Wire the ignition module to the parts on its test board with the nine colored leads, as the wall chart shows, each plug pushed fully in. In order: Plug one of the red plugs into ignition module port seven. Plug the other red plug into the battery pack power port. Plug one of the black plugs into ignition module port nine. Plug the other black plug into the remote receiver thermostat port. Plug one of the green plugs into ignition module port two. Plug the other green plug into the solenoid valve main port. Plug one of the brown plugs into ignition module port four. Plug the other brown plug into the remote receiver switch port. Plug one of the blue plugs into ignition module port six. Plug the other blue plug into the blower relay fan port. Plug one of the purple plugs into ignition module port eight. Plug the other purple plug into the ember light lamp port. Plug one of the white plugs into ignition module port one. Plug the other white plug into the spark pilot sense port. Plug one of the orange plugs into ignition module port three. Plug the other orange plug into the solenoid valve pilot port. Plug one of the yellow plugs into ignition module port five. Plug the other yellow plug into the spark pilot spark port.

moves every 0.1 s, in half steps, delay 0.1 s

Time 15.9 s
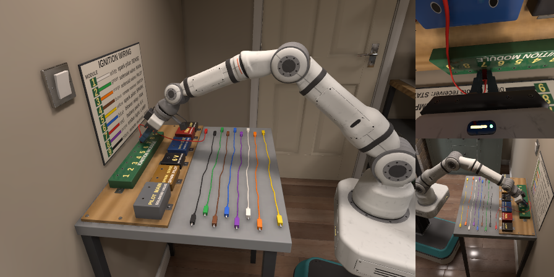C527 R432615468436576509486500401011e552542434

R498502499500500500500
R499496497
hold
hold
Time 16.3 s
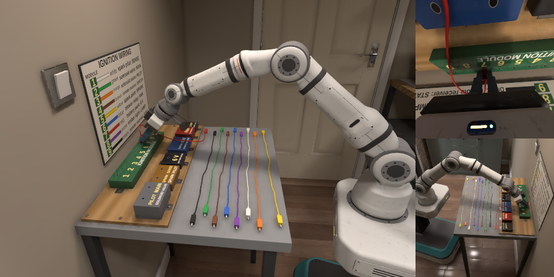C527 R432615468436576509486500401011e553541434

R499496497500498500511
hold
R499496497499500502500
hold
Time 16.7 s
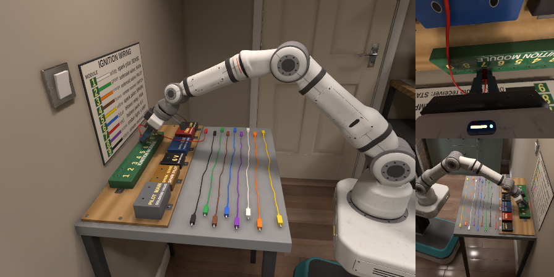C527 R432615468436576509487500401016e553541434

hold
hold
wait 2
R511486500501498498495
R524472498503496497500
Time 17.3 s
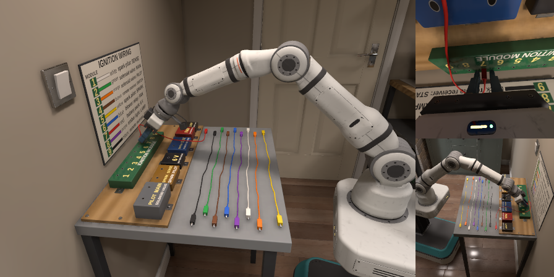C527 R432615468435576509487500401022e553541434

R540452496508490490500
R551440495514482480500
R556434497524474470500
R559438501528466464500
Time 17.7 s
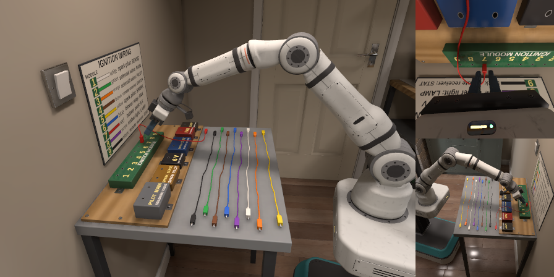C527 R440606467441580508495507400017e559535432

R561442503530462460500
R564448511532460459500
R568460519532460459500
R570474524532462459500
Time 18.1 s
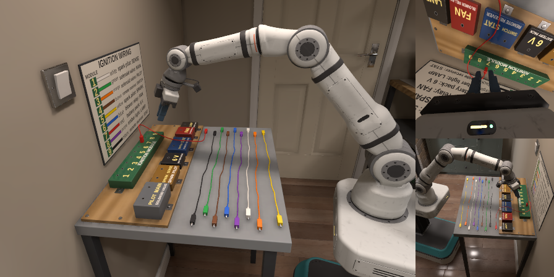C527 R453593468462591515526526407017e563531430

R569490532533462457500
R567504538533460457500
R564522541530460458500
R560532539530462458500
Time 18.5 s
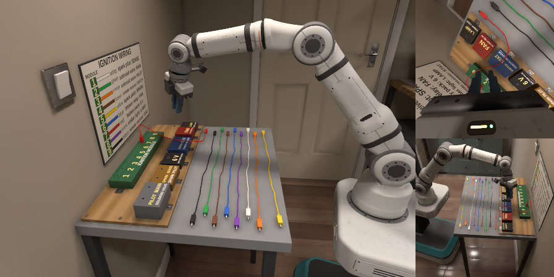C527 R468590475485594530561533428017e565529428

R555540535532462459500
R551544534532460459500
R547548534532462459500
R543552533532462459500
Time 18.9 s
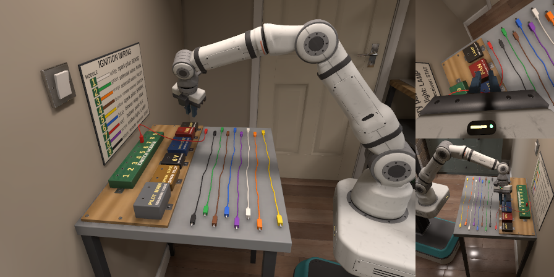C527 R481598483502587550587523457017e566528427

R537556533528466464500
R532556533524472470500
R526552533516482480500
R517546530508490490500
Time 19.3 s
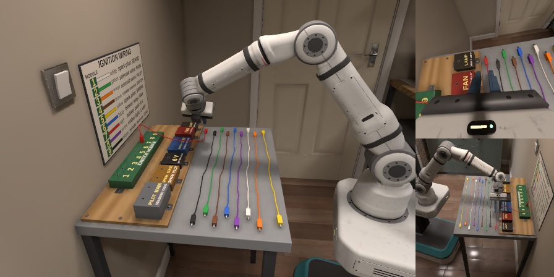C527 R489610490508572569599504484017e565529426

R511534523
R505522515
R502510507
hold
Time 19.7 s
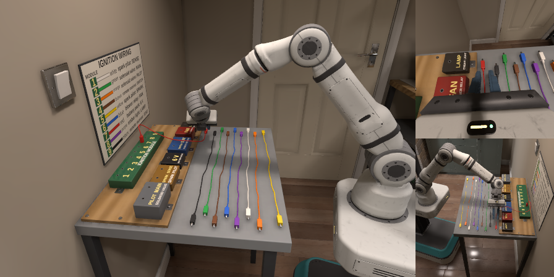C527 R492618495508570571599500489017e563531429

R500500500
hold
hold
R500502511502500507505
R501504520503500514500
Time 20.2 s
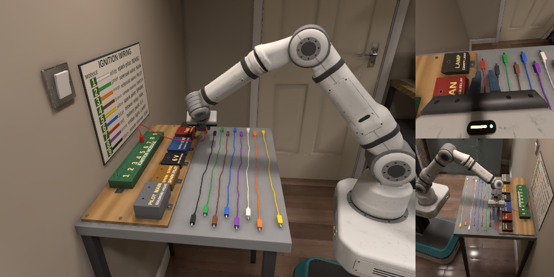C527 R491619496508570571599501489017e563531429

R505506532502498522500
R503508537502498529500
R504510536503500527500
R501516526502498518500
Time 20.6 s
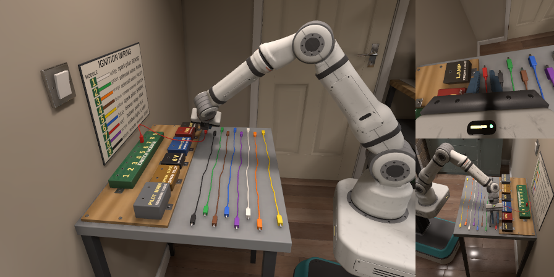C527 R492620503495568573598518489022e566529431

R501518515501498509500
R502520507
R501516503
R504512501
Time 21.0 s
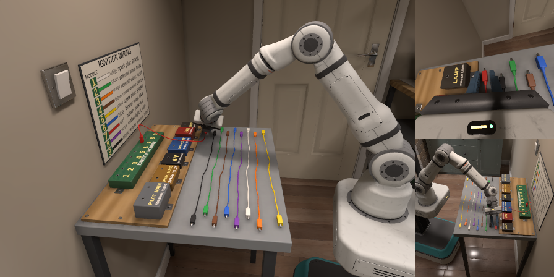C527 R492624506490568573597524490022e566529434

R508504501
R511502500
R509502499500500494500
R504504500499500487500
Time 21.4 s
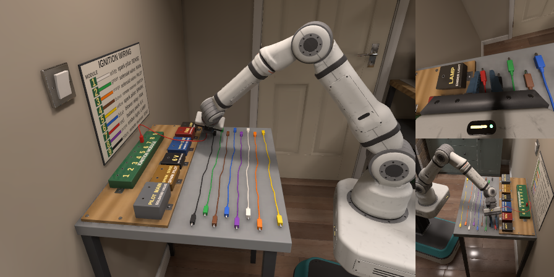C527 R494626506491568573597523490022e567529434

R497506501498500478500
R494508500498502471500
R491508501497500473500
R492506499498500482500
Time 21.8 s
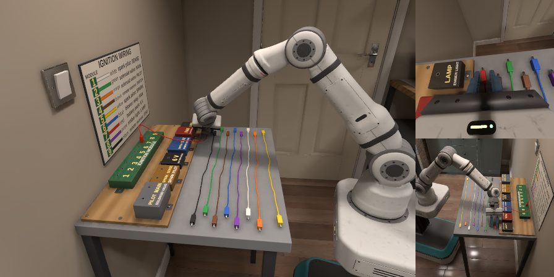C527 R494626506504569572599506489022e563533435

R496506500498500493500
hold
R496504500498498499479
hold
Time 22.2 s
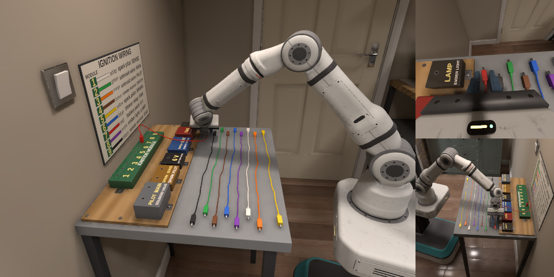C527 R493627506508569572599500489021e560535435

hold
R500506500
hold
hold
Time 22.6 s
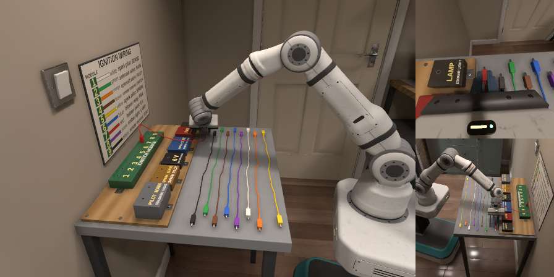C527 R492627506507569572600500490011e560535435

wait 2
R503488497497502503500
R503468492493506506500
R500434487486514516500
R496412482476522523500
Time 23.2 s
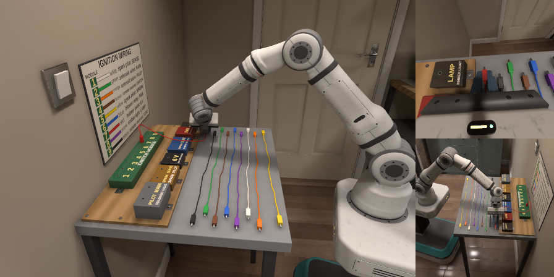C527 R493624506507571570599502488011e562533435

R490400471469528531500
R480404456463532536500
R468416441460534539500
R460432430460536539500
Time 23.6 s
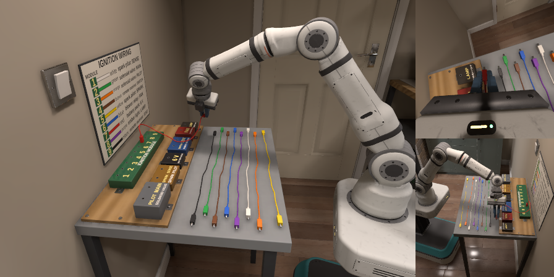C527 R490603499502586552592519466011e570526433

R449450417462536539500
R443464411462534539500
R440472408460534539500
R440476408459536540500
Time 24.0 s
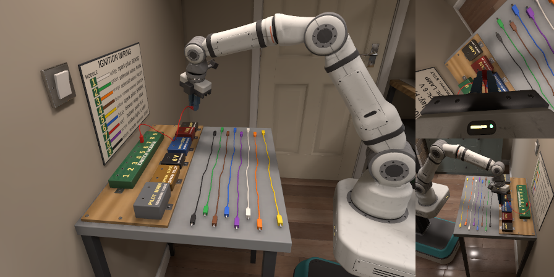C527 R480591482485595527572529437011e573524430

R439480405461536541500
R441480406462534539500
R441486406460534539500
R444498409460534539500
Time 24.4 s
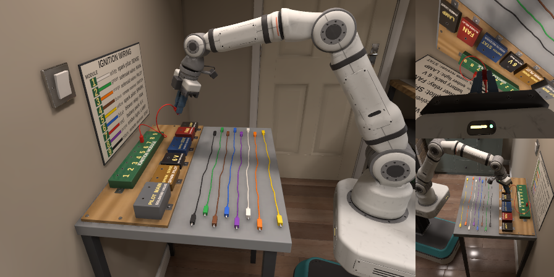C527 R467586461461592506543524413011e576521426

R458526418463534537500
R475556435466530534500
R493580461475522527500
R509592482485514518500
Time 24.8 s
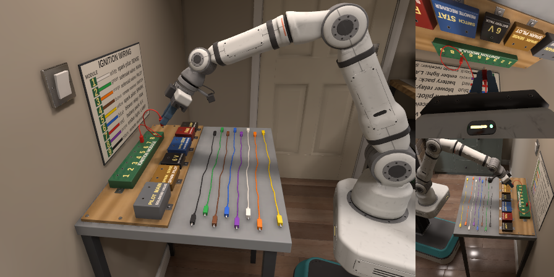C527 R457591444437578495516506401011e579519422

R515584493493508508500
R515566499
R511544500
R507526498
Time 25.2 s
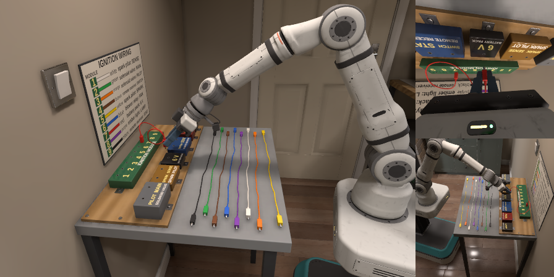C527 R460608442431572494509500400011e577520422

R503512499
hold
hold
hold
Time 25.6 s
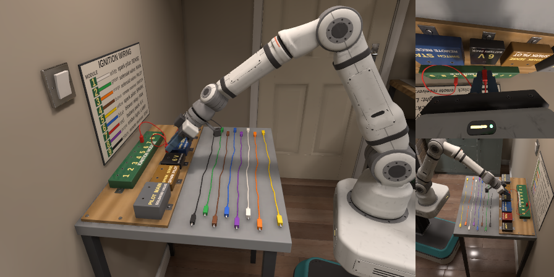C527 R460612441431572494509500400011e576520423

hold
R503510499
R504518500
R502518501
R500510500
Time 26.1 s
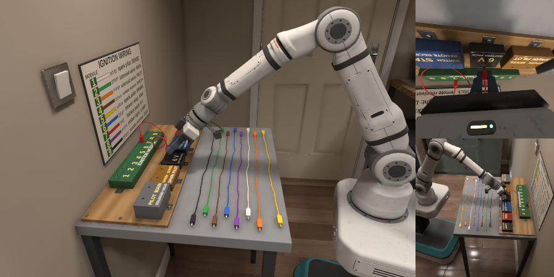C527 R461614441431572494509500400011e576521423

R500508500
R502510501501500498500
R500518500500500496500
R500526500500500494500
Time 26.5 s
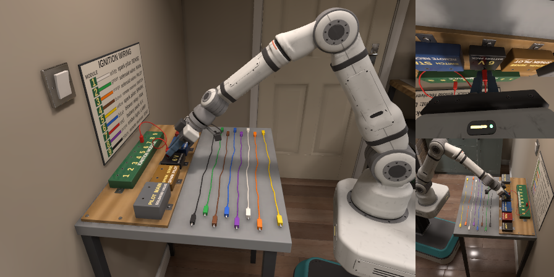C527 R461616441431572494509500400011e575521423

R500534500500500494500
R500542500499500491500
R500546500499500491500
R500554500500500489500
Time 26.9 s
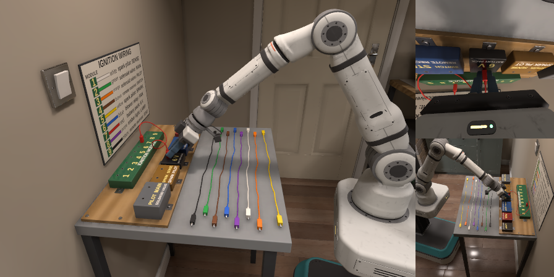C527 R461617441432573494509499400011e573522424

R500556500
R500552500
R500528500500500494500
R502504501501500498500
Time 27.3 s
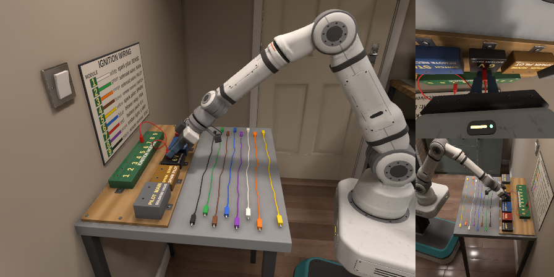C527 R461617441431572494509500400011e573522424

R502498501501500498500
hold
hold
R502498501502500501511
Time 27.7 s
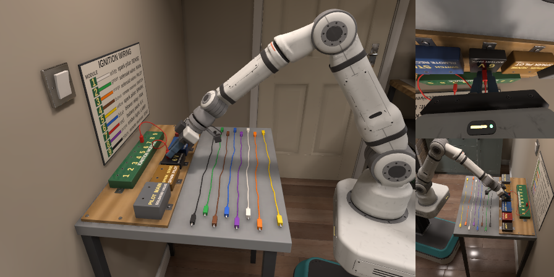C527 R461617441431573494509500400011e574522424

hold
hold
hold
hold
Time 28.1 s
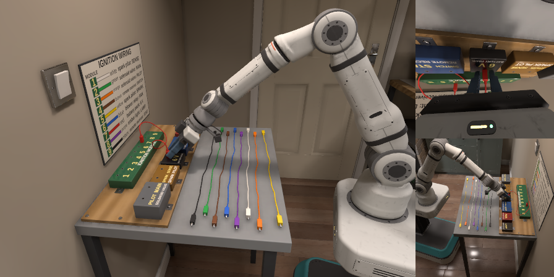C527 R461617441431572494509500400022e574522424

hold
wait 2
R511488500498502499500
R523474500496502499500
R540456500491508490500
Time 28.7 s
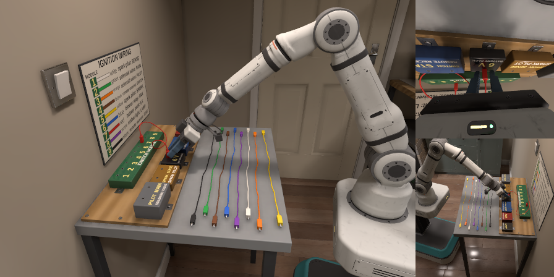C527 R462616441431573494508499400022e575521423

R549448499484516481500
R551444493474524473500
R548448486468530467500
R545452476464532463500
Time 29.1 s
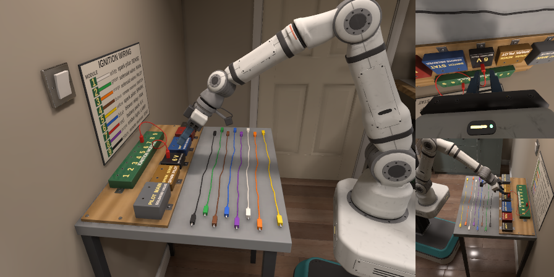C527 R473604440442581491493484402022e585516421

R541454464463534461500
R533460450461536460500
R524468441461534460500
R516480433461534460500
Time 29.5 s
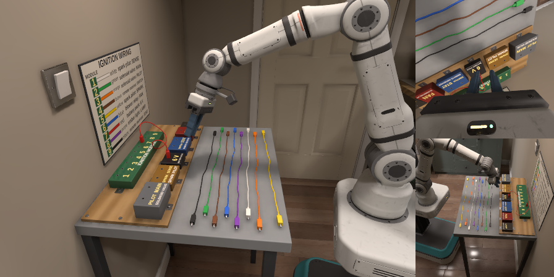C527 R481595432463591480461465415022e588514419

R511490429461534462500
R507500428461534462500
R509510431461534462500
R507520434463534463500
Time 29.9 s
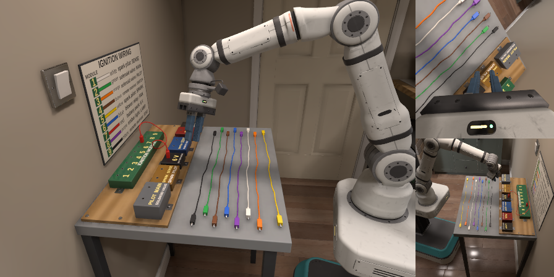C527 R484593417482590461430460440022e582517419

R506526436463534463500
R505532440461534462500
R504536444461534462500
R504540448463534463500
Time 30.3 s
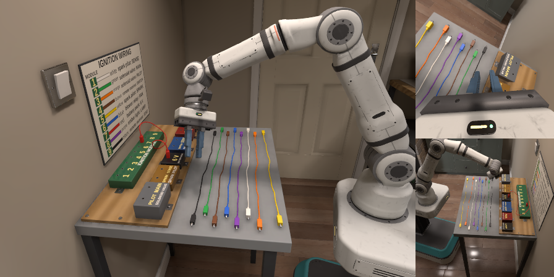C527 R485600403493579439408471472022e575521420

R503542450463534463500
R501544451468530467500
R500546453472524473500
R501546458481516482500
